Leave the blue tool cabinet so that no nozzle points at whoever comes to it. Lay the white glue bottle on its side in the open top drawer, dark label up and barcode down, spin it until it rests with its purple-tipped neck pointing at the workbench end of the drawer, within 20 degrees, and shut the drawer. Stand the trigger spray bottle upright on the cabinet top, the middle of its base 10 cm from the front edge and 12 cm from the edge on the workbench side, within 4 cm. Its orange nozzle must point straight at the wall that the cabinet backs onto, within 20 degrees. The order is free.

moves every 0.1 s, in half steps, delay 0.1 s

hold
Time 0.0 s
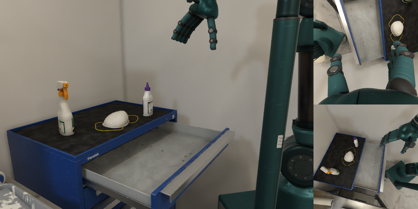C514 R532496472473596499431481570126t500424645i535574647m512574647r488574647l465574647

Ri500503499l500503499
Ri500511495l500511495
Ri500517491l500517491
Ri500520489l500520489
hold
Ri500513491l500513491
Ri500507494l500507494
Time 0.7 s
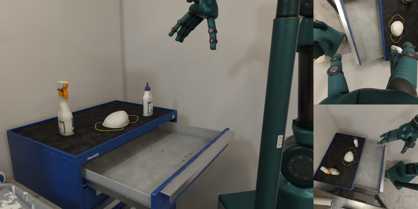C514 R532496472473596499431481570126t500424645i535595636m512574647r488574647l465595636

hold
Ri500504496l500504496
R500500500496516500500t500504500m500496500r500496500
R500500500487542501500t500507500m500493500r500493500
R500500500480572499500t500510500m500490500r500490500
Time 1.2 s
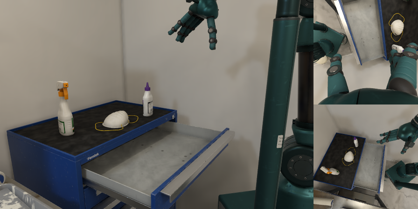C514 R532496472473596499436483575126t500426645i535599633m512571647r488572647l465599633

R500500500474594499500t500511500m500490500r500490500
R500500500470606499500t500510499m500489499r500489499
R500500500468610500500t500508499m500489499r500489499
R500500500469610497500t500507500m500489500r500489500
R500500500469610497500t500506499m500495500r500495500
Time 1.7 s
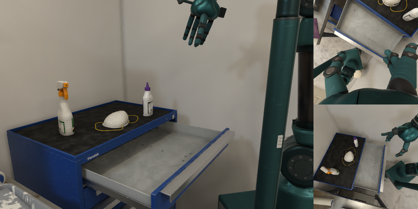C514 R532496472472596499513505599098t500439645i535599633m512555646r488555646l465599633

R500500500470610499500t500507499m500494500r500494500
R500500500470608499500t500508499m500495500r500495500
R498500501474596499500t500509500
R493502505t500504500i500503497m500495500r500495500l500503497
R486504508499510496500t500498500i500504496m500499500r500499500l500504496
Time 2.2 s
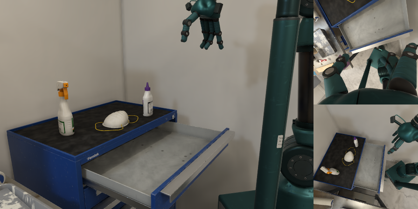C514 R532496472473596499583524551082t500447644i535599633m512547647r488547647l465599633

R476508516508480493500t500500499
R468510521513470490500t500504500
R459510522516464492500t500511500i500503497m500493500r500493500l500503497
R459510520517462493500t500503500i500505496m500501500r500501500l500505496
R455510517517460493500t500502500i500504496m500501500r500501500l500504496
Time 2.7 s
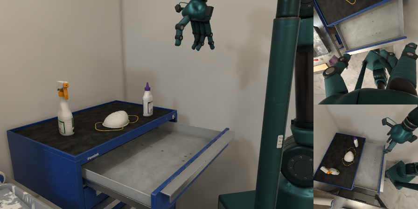C514 R525499477479598503573514567074t500451644i535598633m512544647r488544647l465598633

R455510516515462494500
R453510512515460494500i500504496l500504496
R450512509514460497500i500502498l500502498
R448512505514460497500
R445512502513462499500
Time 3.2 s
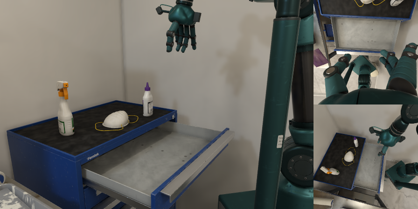C514 R513502480482598509547501588076t500451644i535598633m512546647r488546647l465598633

R445514502511466500500i500502498l500502498
R441518502511470500500i500505496l500505496
R445520507508480503500
R452520510506490504500
R460518513502498506500
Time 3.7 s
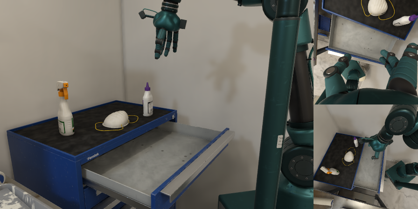C514 R500507481480597513525492597076t500451644i535600632m512546647r488546647l465600632

R462518513500500506500i500502498l500502498
R457524517500502506500
R440536528502508510500
R424552543501518513500i500502498l500502498
R418562554500526515500i500503497l500503497
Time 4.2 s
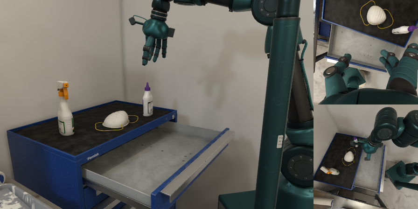C514 R490512485476596514526492596076t500451644i535601631m512546647r488546647l465601631

R419564555500530515500
R425564555501532514500
R435560553501534514500
R449554552503538514500
R458550553504540511500
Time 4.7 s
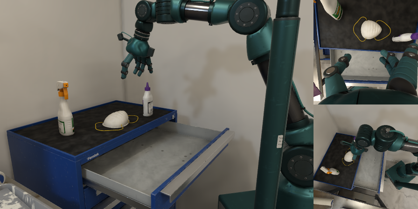C514 R469529500469593522552497585076t500451644i535601631m512546647r488546647l465601631

R468548549506540510500
R474546549507538508500
R482544548507540508500
R487542548509540507500
R494538545511540506500
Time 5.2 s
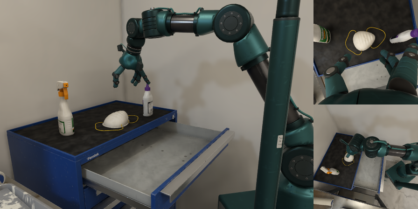C514 R462540512472589536578499563076t500451644i535600631m512546647r488546647l465601631

R500538543513540506500
R505536541513540506500
R508534538514540503500
R513530534514538503500
R517528532516536502500
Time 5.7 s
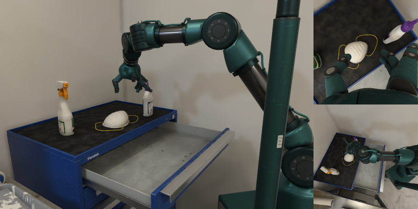C514 R463549523483584552594498534076t500451644i535600631m512546647r488546647l465601631

R522524530518536502500
R523524525520536501500
R528520523520536501500
R532520522522536500500
R533516517523536499500
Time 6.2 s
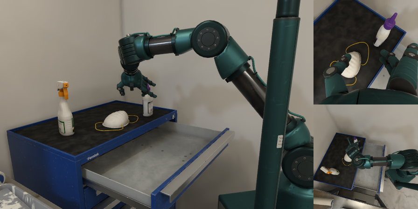C514 R470554530499575567600497504076t500451644i535600631m512546647r488546647l465601631

R533514513525534499500
R532510511525532499500
R532508509525528499500
R524506506521522498500
R516502502514514499500
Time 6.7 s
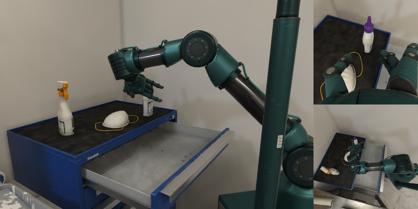C514 R478557533519560578597500477076t500451644i535600631m512546647r488546647l465601631

R506502500508508499500
hold
hold
hold
R501502502i500502498m500499500r500499500l500502498
R501510508t500504500m500496500r500496500
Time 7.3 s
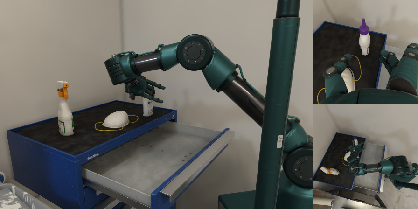C514 R479557533523556580596500472076t500451644i535600631m512546647r488546647l465600631

R501520519t500505500m500495500r500495500
R503536535
R509550550
R513556560m500497500r500498500
R513550560t500509499i500500499m500492499r500492499l500500499
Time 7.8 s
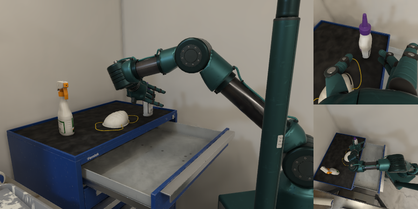C514 R480565541523556580596500472068t500455644i535600632m512542647r488542647l465600632

R514542557t500502500i500503497m500497500r500497500l500503497
R514536548t500505500m500495500r500495500
R511524534t500506500m500495500r500494500
R506514521t500509500m500491500r500491500
R502506510t500512500m500489500r500489500
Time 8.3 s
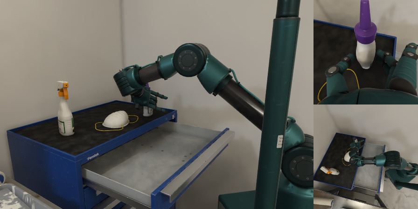C514 R483573553523556580596500472055t500461644i535599633m512534646r488534646l465599633

Rt500512500m500489500r500489500
Rt500512500m500500501r500489500
Rt500505500m500504500r500496500
Rt500507498i500503497m500494498r500495498l500503497
Rt500518494i500500499m500483495r500485495l500500499
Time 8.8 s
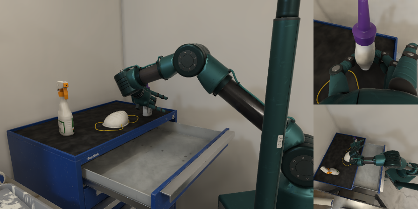C514 R483574553523556580596500472039t500470645i535599632m512529647r488526647l465599632

Rt500528489i500497502m500475492r500477491l500497502
Rt500529488i500495504m500476492r500476491l500495504
Rt500529488i500496503m500476492r500475491l500495503
Ri500497502l500497502
R500500500i500498501l500498501
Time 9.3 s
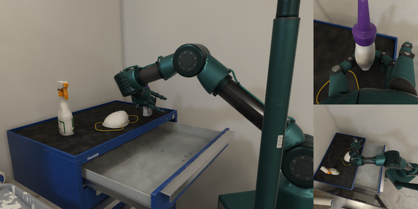C514 R484574554523556580596500472035t500472644i535591639m512526646r488525646l465590639

hold
hold
R500498500500494500500
R502494499500488500500
R504488500500478500500i500504498l500504497
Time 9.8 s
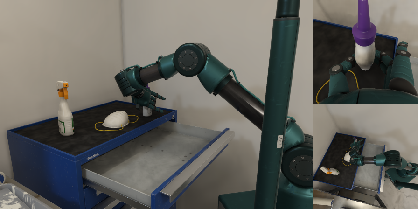C514 R484574553521556580597500475035t500472644i535585643m512526646r488525646l465585643

R504484500500468500500
R506488500498462501500
R506492498498460501500
R506494498500460500500
R504496499500460500500i500499500
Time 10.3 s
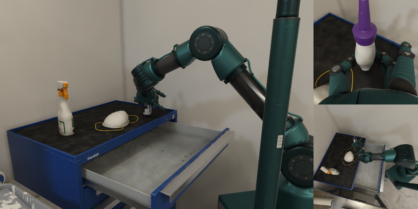C514 R484572554498556583600500502035t500472644i535589640m512526646r488525646l465584643

R504498500498460501500
R504498500498460501500i500498501
R507498502500460500500i500496502
R506498500500460500500i500495503
R507498502500458500500
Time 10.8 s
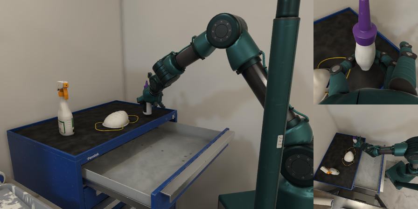C514 R485572554471556578594499535035t500472644i535585642m512526646r488525646l465584643

R505498502499460503500i500496502
R506500504498460501500
R504498505498460501500
R504496505500458500500
R504498505500458500500i500498500
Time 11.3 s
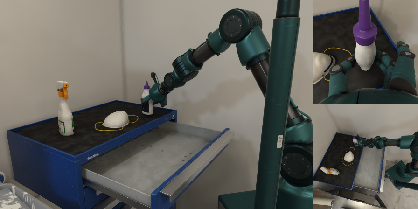C514 R485572554447556563577500564035t500472644i535580644m512526646r488525646l465584643

R504498505500460500500
R504498505500460500500
R502498506501460502500i500499501
R503502507498458501500
R503504507498458501500
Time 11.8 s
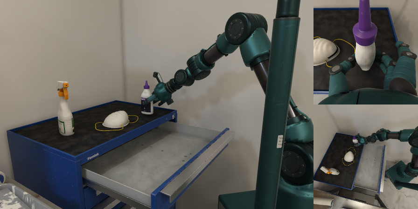C514 R486572554429556543551499586035t500472644i535579645m512526646r488525646l465584643

R503506507500460500500
R502508506501466502500
R502512506500472500500
R503512503500482500500
R500510500
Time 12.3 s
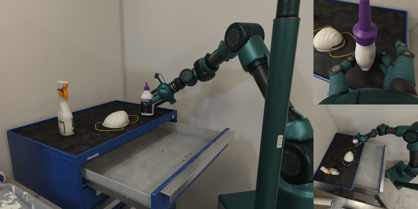C514 R486574555420556521525500597035t500472644i535578645m512526646r488525646l465584643

R500506500
hold
hold
Rt500515496m500487497r500486496l500503499
R500504500t500501500m500499500r500499500l500501500
Rt500499500m500501500r500501500
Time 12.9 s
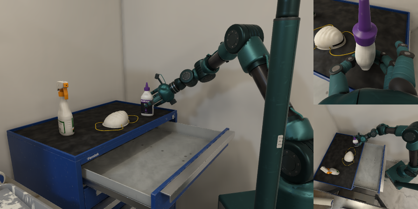C514 R486574555419556519523499597035t500472644i535578645m512526646r488525646l465585643

Rl500498501
R498502501498504501500t500499500m500501500r500501500
R497502499498512501500i500502499r500501500l500499500
R497500497500522500500t500495500i500506497m500505500r500506500l500504498
R499500496499532498500t500497500i500511494m500502500r500504500l500509495
R498498494499538498500t500494500i500513493m500505500r500506500l500510494
